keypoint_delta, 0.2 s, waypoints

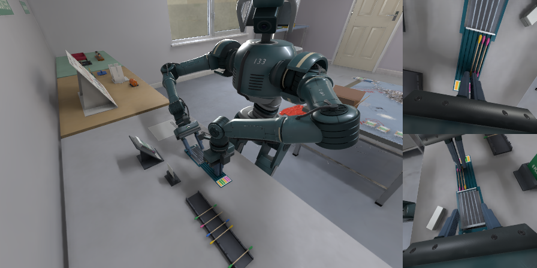R -44 529 618, 39 73 -56, -82 0 -57, 51. L 47 536 491, 0 100 1, 82 0 57, 5. Base. Camera 558, -2 58 81, 100 4 0

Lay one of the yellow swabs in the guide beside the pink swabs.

R495490510490503496502503506 L500499502504500503496500498 B500500500
